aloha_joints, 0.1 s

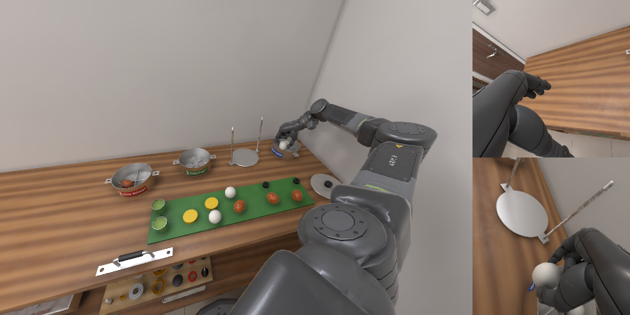R joints 62 98 -71 63 133 -60 -63, 342 -694 101, 1 1 -100, 96 28 1, 20, tips 14 22 124, 15 70 125, 6 44 66, -10 42 59, -21 41 53. L joints 111 46 -53 98 79 -114 45, 454 249 434, 0 0 -100, -100 0 0, 96, tips 15 12 123, 21 -106 124, 4 -106 125, -13 -107 122, -28 -104 102. Torso joints 264. Base. Head -46 38. Camera 83 -64 543, 51 -57 -65, -72 -70 4
[1.945, 0.809, -0.927, 1.706, 1.379, -1.981, 0.786, 1.00, 0.015, 0.012, 0.123, 0.021, -0.106, 0.124, 0.004, -0.106, 0.125, -0.013, -0.107, 0.122, -0.028, -0.104, 0.102, 1.085, 1.703, -1.240, 1.095, 2.316, -1.049, -1.094, 0.21, 0.014, 0.022, 0.124, 0.015, 0.070, 0.125, 0.006, 0.044, 0.066, -0.010, 0.042, 0.059, -0.021, 0.041, 0.053, 0.264, 0.000, 0.000, 0.000, -0.801, 0.661]

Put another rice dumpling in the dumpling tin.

[1.945, 0.810, -0.927, 1.706, 1.380, -1.981, 0.784, 1.00, 0.015, 0.012, 0.123, 0.021, -0.106, 0.124, 0.004, -0.106, 0.125, -0.013, -0.107, 0.122, -0.028, -0.104, 0.102, 1.110, 1.591, -1.173, 0.841, 2.255, -1.171, -1.162, 0.05, 0.015, 0.026, 0.124, 0.016, 0.065, 0.124, 0.006, 0.044, 0.067, -0.010, 0.041, 0.059, -0.021, 0.041, 0.053, 0.264, 0.000, 0.000, 0.000, -0.799, 0.661]
